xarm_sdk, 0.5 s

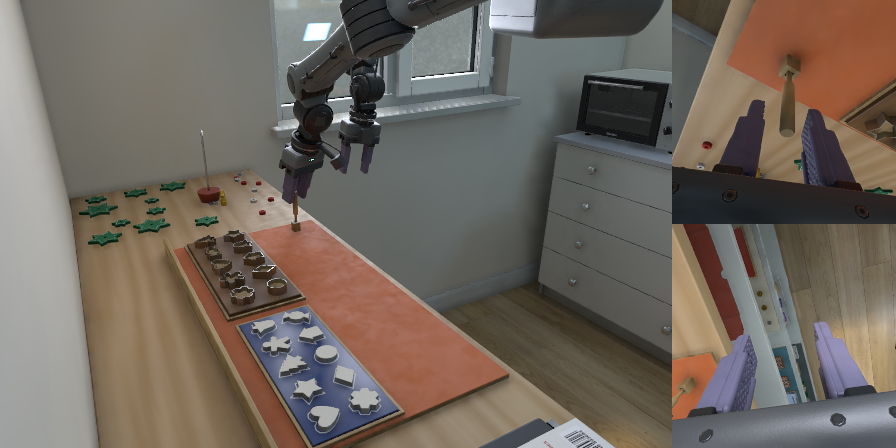R 347 -326 111, 17 -4 -99, -93 -35 -14, 51. L 498 -168 100, 25 -23 -94, 67 74 0, 34. Base. Camera 439 967 499, -3 -92 -39, -100 4 -3
right.set_servo_cartesian([346.9, -326.2, 110.8, -171.8, -5.5, -70.3])
right.set_gripper_position(458)
left.set_servo_cartesian([498.1, -167.7, 100.2, -180.0, 19.8, 137.6])
left.set_gripper_position(307)
base.move(0.0, 0.0, 0.0)

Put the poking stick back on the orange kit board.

right.set_servo_cartesian([347.1, -326.0, 110.8, -171.8, -5.5, -70.3])
left.set_servo_cartesian([467.1, -138.2, 167.3, -180.0, 19.8, 137.6])
